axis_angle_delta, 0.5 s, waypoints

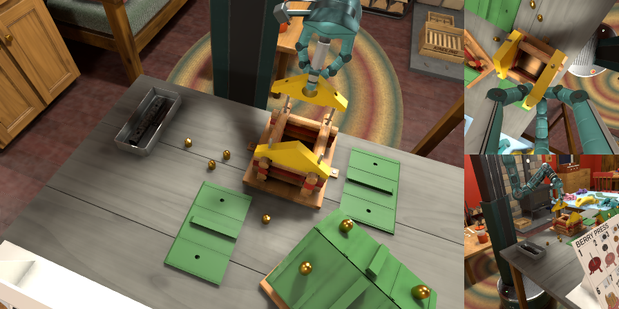R 385 66 210, 12 -5 -99, -87 47 -13, 15, tips 0 -25 153, 10 6 148, -10 6 148. Base. Camera 818 -150 590, -56 8 -82, 10 99 2

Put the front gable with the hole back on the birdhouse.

position: -0.4 1.3 -0.5; rotation: -0.03 0.73 0.68 0.7; gripper: 0.1; thumb: 0.0 1.8 -0.8; index: -1.0 -0.5 -0.6; middle: 0.9 -0.5 -0.5
base: 0.0 0.0 0.0
